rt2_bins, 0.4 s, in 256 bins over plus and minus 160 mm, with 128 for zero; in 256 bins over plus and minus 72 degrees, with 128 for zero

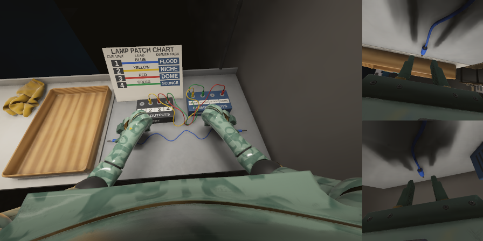R 409 -314 48, 1 -73 -68, 100 1 0, 39. L 401 289 51, 1 72 -69, -100 3 1, 39. Base. Head -4 59. Camera 100 -5 676, 51 -4 -86, -7 -100 0

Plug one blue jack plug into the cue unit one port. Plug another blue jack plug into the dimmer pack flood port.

0 127 113 112 128 128 128 190 128 142 112 128 128 131 191 128 128 128 128 128
